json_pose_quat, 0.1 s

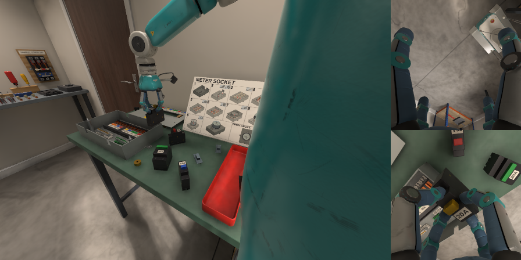R 512 -426 183, 0 1 -100, -1 100 1, 40, tips 0 -26 122, 15 0 122, 0 27 121, -15 0 122. L 493 218 448, 0 0 -100, 0 -100 0, 126, tips 0 73 123, 73 0 123, 0 -73 123, -73 0 123. Base. Head -60 30. Camera 121 -78 369, 43 -75 -50, -87 -50 0
{"right": {"position": [0.512, -0.426, 0.183], "rotation": [0.001, -0.005, 1.000, 0.003], "gripper": 0.040, "thumb": [0.000, -0.026, 0.122], "index": [0.015, 0.000, 0.122], "middle": [0.000, 0.027, 0.121], "ring": [-0.015, 0.000, 0.122]}, "left": {"position": [0.493, 0.218, 0.448], "rotation": [0.000, 1.000, 0.000, 0.000], "gripper": 0.126, "thumb": [0.000, 0.073, 0.123], "index": [0.073, 0.000, 0.123], "middle": [0.000, -0.073, 0.123], "ring": [-0.073, 0.000, 0.123]}, "base": [0.000, 0.000, 0.000], "head": [-1.047, 0.523]}

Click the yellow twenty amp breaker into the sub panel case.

{"right": {"position": [0.513, -0.426, 0.183], "rotation": [0.000, -0.005, 1.000, 0.003], "gripper": 0.026, "thumb": [0.000, 0.012, 0.092], "index": [-0.030, 0.000, 0.066], "middle": [0.000, -0.022, 0.076], "ring": [0.031, 0.000, 0.066]}, "left": {"position": [0.493, 0.218, 0.447]}, "base": [0.055, 0.000, -0.001], "head": [-1.046, 0.523]}
